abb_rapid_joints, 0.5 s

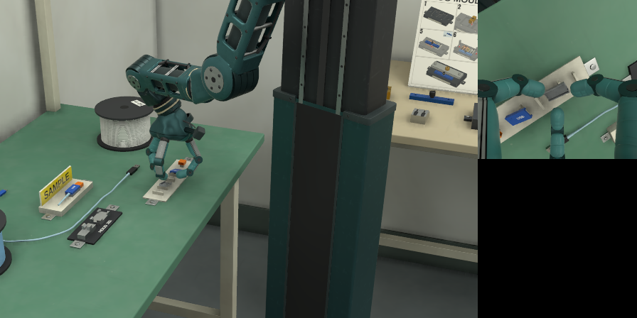R joints 94 15 69 -20 -111 -65, 62 -307 828, 27 11 -96, 78 -61 15, 37, tips 0 -26 136, 23 13 136, -23 13 136. Torso joints 812. Base. Camera 1117 744 1618, -70 -56 -45, -63 77 2
MoveAbsJ [94.0,14.6,68.8,-20.3,-110.7,-64.7], vmax, fine, tool0;
g_MoveTo 36.9;
Set_thumb [0.0,-26.3,136.0];
Set_index [23.3,13.5,136.2];
Set_middle [-23.3,13.5,136.2];
Set_torso [812.3];
Set_base [0.0,0.0,0.0];

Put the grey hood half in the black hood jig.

MoveAbsJ [92.7,15.6,64.7,-19.1,-108.3,-63.0], vmax, fine, tool0;
g_MoveTo 30.0;
Set_thumb [0.0,-24.8,136.0];
Set_index [21.4,12.0,135.7];
Set_middle [-21.3,12.0,135.7];
Set_base [0.2,0.0,0.0];
